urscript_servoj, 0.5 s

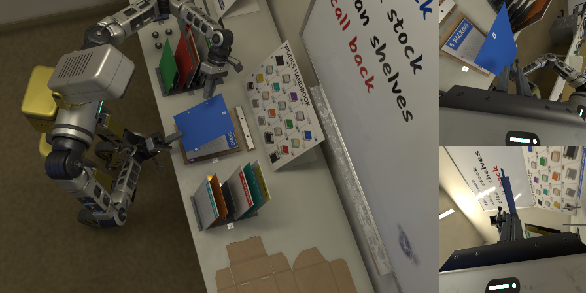R joints 27 19 -97 91 -101 -77 37, 360 43 142, 78 39 48, 39 30 -87, 0. L joints 78 55 -67 97 121 -79 6, 443 148 294, -9 -69 -72, -54 -57 62, 15. Torso joints 398. Base. Camera 501 -643 1916, 1 35 -94, 99 15 6
servoj([0.4754, 0.3398, -1.6964, 1.5931, -1.7687, -1.3411, 0.6455]) # right
rq_move(254) # right
servoj([1.3529, 0.9593, -1.1692, 1.6864, 2.1172, -1.3776, 0.0981]) # left
rq_move(220) # left
set_torso([0.398])
set_base([0.000, 0.000, 0.0000])

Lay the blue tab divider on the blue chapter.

servoj([0.4390, 0.4095, -1.6334, 1.7567, -1.4007, -1.1383, 0.3460]) # right
servoj([1.3278, 0.6682, -1.3943, 1.4788, 1.9172, -1.3737, 0.1929]) # left
set_base([0.000, 0.000, 0.0001])
